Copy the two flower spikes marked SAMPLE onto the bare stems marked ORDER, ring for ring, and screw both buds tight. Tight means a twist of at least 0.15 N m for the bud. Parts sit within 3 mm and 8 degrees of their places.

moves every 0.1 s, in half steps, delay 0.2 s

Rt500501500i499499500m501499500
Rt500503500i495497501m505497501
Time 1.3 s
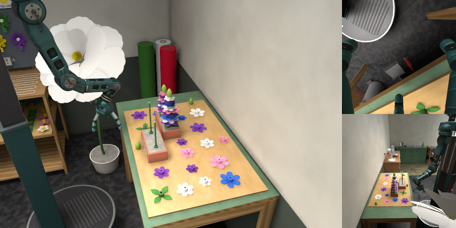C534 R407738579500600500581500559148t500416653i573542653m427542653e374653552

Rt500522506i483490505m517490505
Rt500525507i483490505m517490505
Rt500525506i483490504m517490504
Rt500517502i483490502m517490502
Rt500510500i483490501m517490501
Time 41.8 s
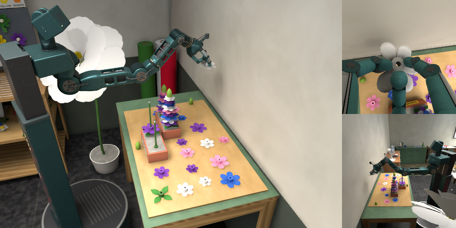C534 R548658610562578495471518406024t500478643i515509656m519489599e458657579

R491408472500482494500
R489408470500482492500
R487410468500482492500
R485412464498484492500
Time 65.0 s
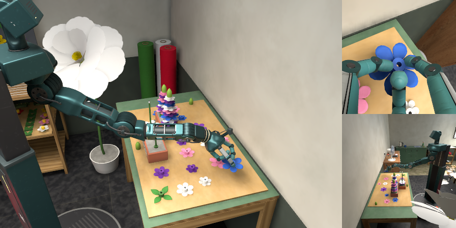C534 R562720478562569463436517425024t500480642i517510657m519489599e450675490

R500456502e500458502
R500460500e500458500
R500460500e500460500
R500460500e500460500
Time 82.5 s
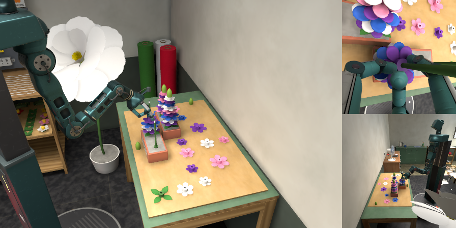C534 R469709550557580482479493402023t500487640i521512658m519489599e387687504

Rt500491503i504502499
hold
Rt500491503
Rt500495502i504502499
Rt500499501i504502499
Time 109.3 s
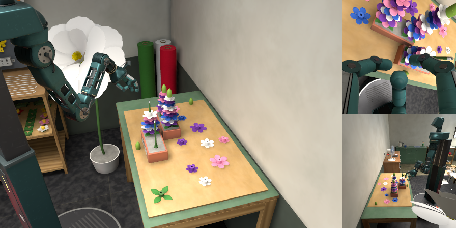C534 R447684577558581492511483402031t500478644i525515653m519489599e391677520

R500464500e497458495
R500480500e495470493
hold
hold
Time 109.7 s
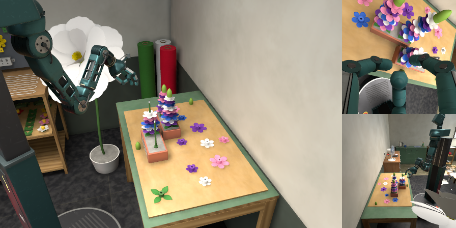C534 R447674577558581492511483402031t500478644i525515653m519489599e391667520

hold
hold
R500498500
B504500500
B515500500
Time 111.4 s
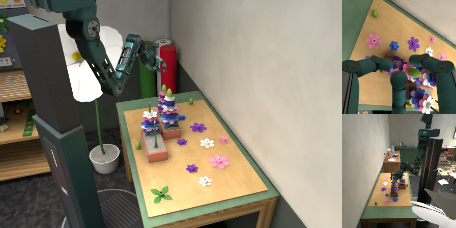C534 R485674617558581492511482402031t500478644i525515653m519489599e427666559

hold
hold
B500500500
R501502504500498500500
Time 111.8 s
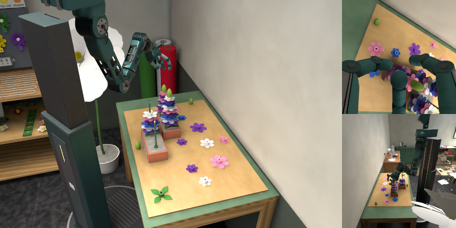C534 R490674623558581492511482402031t500478644i525515653m519489599e432666565

R505508513502494500500
R503512523504490499500
R500516529509486498500
R497518534513482499500
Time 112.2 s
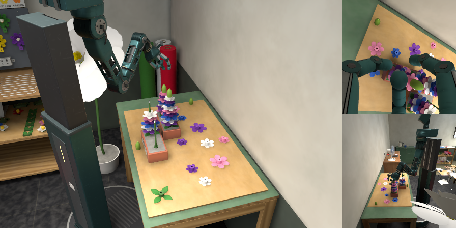C534 R489674622558581493512483402031t500478644i525515653m519489599e432666565

R496522540517478497500
R496526550519476498500
R494528556523476499500
R492528556527478499500
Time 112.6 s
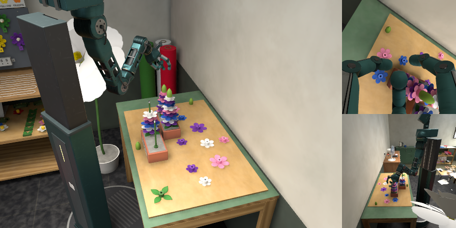C534 R489678630559580507525491404031t500478644i525515653m519489599e431667562

R489528551533480499500
R488526547537484500500
R491522541541490500500
R499518533542498503500
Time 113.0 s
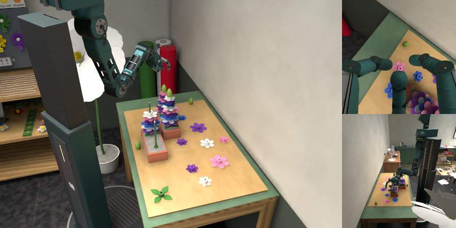C534 R488684643557576531539508408031t500478644i525515653m519489599e429668557

R505512524546506504500
R513502515548514506500
R524498501548522506500
R538500485543532509500
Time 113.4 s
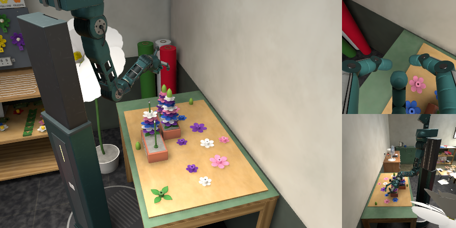C534 R487687651555564554541535416031t500478644i525515653m519489599e426670551

R550512467536540512500
R561528451528548514500
R568550437517556518500
R572566431506558520500
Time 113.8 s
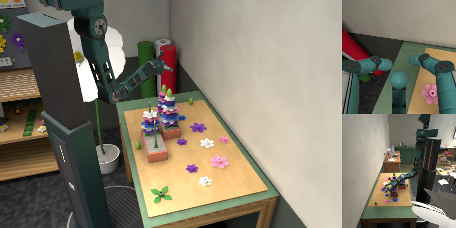C534 R495688648564550558521562424031t500478644i525515653m519489599e423670547

R572578431496558522500
R571586433484558525500
R562590439474554527500
R548584445470548528500
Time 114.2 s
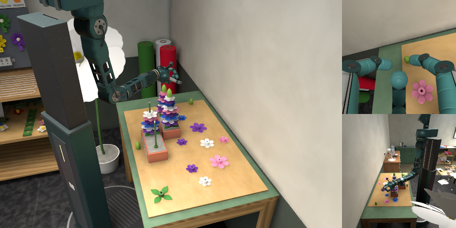C534 R508699636575555538487568427031t500478644i525515653m519489599e425670549

R529576449467542532500
R512566451469536532500
R499554455469528532500
R490544459471522531500
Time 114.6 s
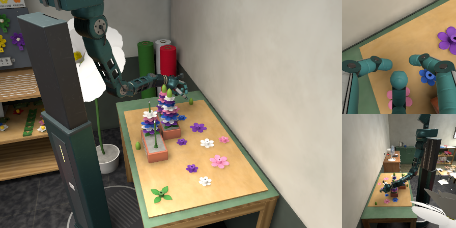C534 R520719620567574494445544429031t500478644i525515653m519489599e433667560

R485532466476516528500
R483524474481512523500
R485516483486508518500
R490510488491506512500
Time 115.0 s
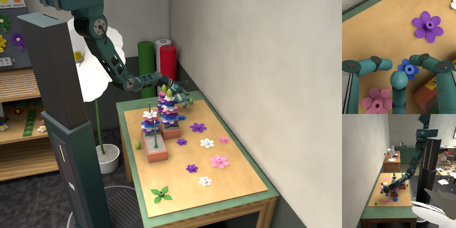C534 R518729611549582470428519433031t500478644i525515653m519489599e440663568

R495504495494502507500
hold
R500500500500500500500
R500500500
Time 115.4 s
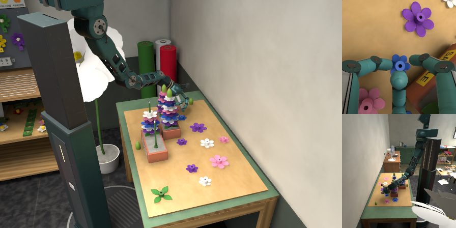C534 R515732607537584460423504437031t500478644i525515653m519489599e442661570

hold
R496502499500500502500
R491508496499502504500
R489514494499502506500
R489516494499502506500
R493512496499502504500
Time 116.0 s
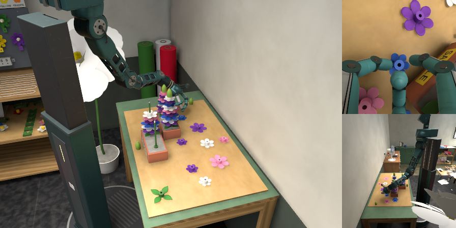C534 R514732607536584460423503437031t500478644i525515653m519489599e442661570

R496506499
hold
hold
R500516498
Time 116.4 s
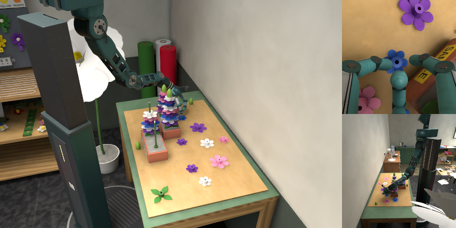C534 R512735606532585458422500438031t500478644i525515653m519489599e442661571

R499534496
R501542496
R500538498
R500522500
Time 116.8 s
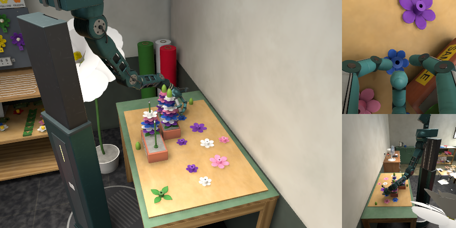C534 R512737606533585458422500438031t500478644i525515653m519489599e443660572

R500508500
hold
hold
Rt500502500i496498501
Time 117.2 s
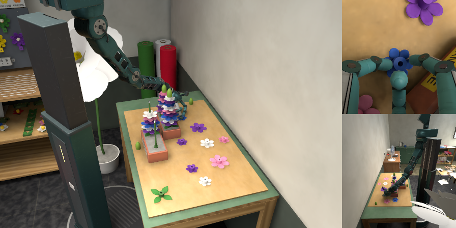C534 R512744605533585458422500438031t500478644i525515653m519489599e446658575

hold
Ri496498501
Ri496498501
Ri496498501
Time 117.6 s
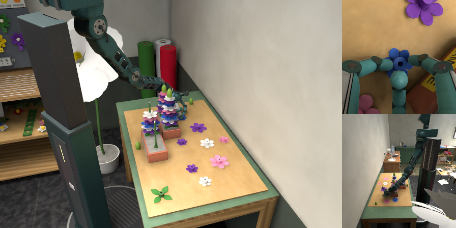C534 R512744605533585459422500438029t500480644i523513653m519489599e446658575

Ri496498501
Ri496498501
Ri496497500
Rt500500499i496498501
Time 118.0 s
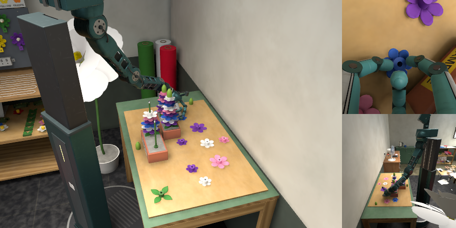C534 R512744605533585459422500438025t500480644i519511655m519489599e446658575

Ri495497500
Rt500499499i494497500
Rt500500499i495497499
R502498502
R510484512504496493500t500501500
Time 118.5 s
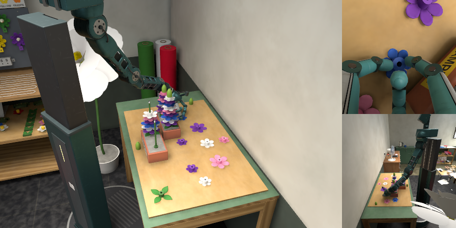C534 R512743605533585458422500438024t500480643i517510657m519489599e446658575

R521466527510490484500t500503499
R533448550516480473500t500505498
R538436571522470464500t500507497
R530432590525460460500
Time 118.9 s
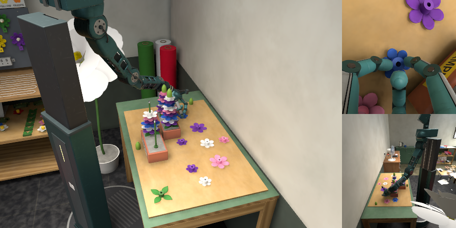C534 R515740608538584462424506436024t500479643i516509657m519489599e444659573

R516434601526454463500t500506497
R492442609523446470500t500503498
R472450606517442477500
R458468585509448486500
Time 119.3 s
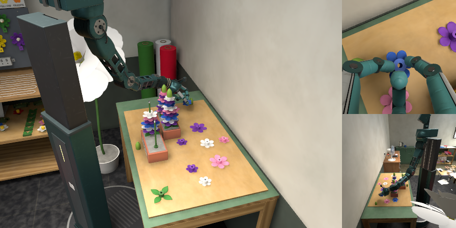C534 R521726626566575490448535422022t500483642i517510657m519489599e439662570

R452482564504456493500
R453490551501460496500
R457494542498466498500
R461500529496472499500
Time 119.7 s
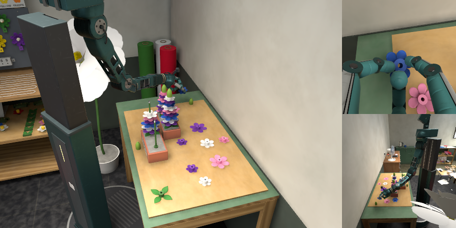C534 R514719646572566521483545412022t500484641i518510657m519489599e436664567

R464506517493476503500
R465506513491478502500e494504491
R465504513491480502500
R463510509489480502500
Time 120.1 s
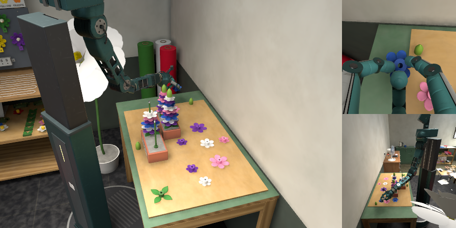C534 R506719653567566533501544410022t500484641i518510657m519489599e434664565

R464506507487480503500
R471510502489484504500
R486506499
R496502499
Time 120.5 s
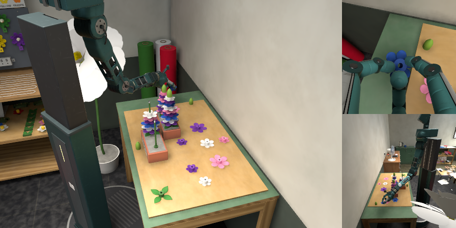C534 R498721655560571538515536408022t500484641i518510657m519489599e433666564

R500498500
hold
hold
B497500500
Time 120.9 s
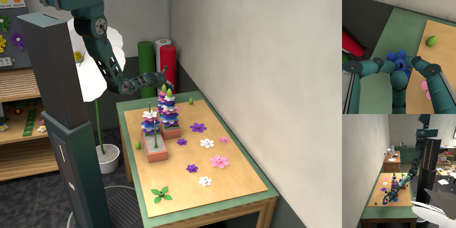C534 R496721655558572538518534408022t500484641i518510657m519489599e432666563

B487500500
B472500500
B458500500
B447500500
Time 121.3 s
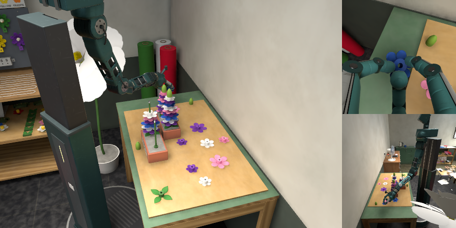C534 R495722655558572538518534408022t500484641i518510657m519489599e431666562

B440500500
B437500500
B438500500
B444500500
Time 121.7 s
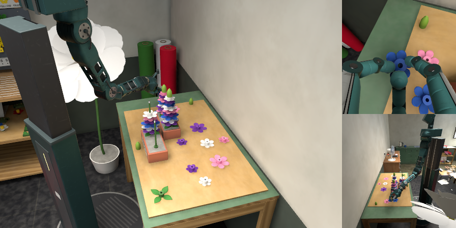C534 R480721639558572538518534408022t500484641i518510657m519489599e417666547

B453500500
B464500499
B478500499
hold
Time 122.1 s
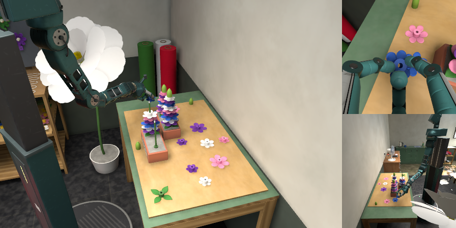C534 R464721621558572538518534408022t500484641i518510657m519489599e401666530

hold
hold
hold
hold
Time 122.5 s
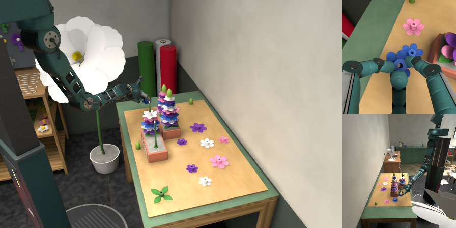C534 R460721617558572538518534408022t500484641i518510657m519489599e397666525

hold
hold
hold
hold
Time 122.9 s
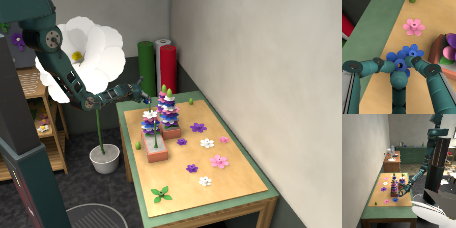C534 R461721617558572538518534408022t500484641i518510657m519489599e398666526

hold
R483504494491492502500
R463506482481484504500
R450498455468480506500
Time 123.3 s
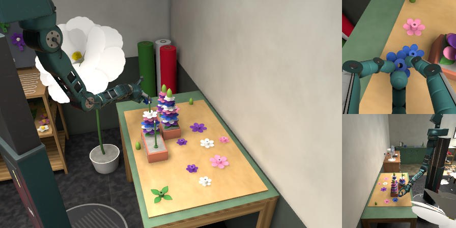C534 R461721618558572538518534408022t500484641i518510657m519489599e397666526

R452482427458482506500
R468450408460492504500
R483420403471502502500
R497398407482510498500
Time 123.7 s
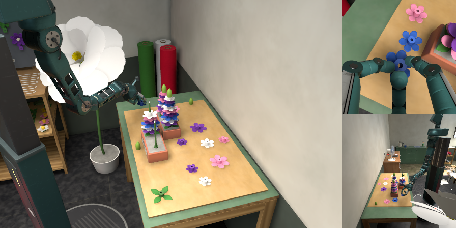C534 R452721609551581529529516406022t500484641i518510657m519489599e394668520

R503388417490514498500
R506386422494518499500
R510388420496520497500
R515392415496526497500
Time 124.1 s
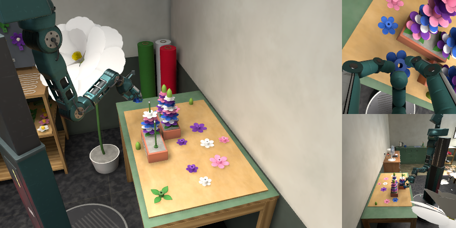C534 R450701590552584515525502403022t500484641i518510657m519489599e389670511

R523398411498532498500
R537410408500542500500
R552428405500550500500
R567462412500554500500
